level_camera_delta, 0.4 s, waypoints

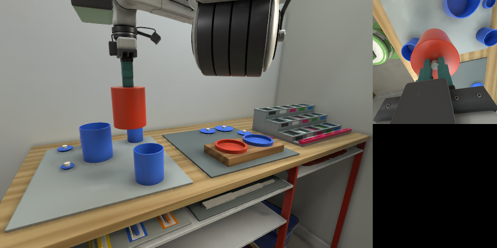R -177 37 599, 0 100 0, -38 0 92, 16. Base. Camera 316, 0 26 96, 100 -2 0

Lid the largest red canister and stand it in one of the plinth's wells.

R638528564500498500485
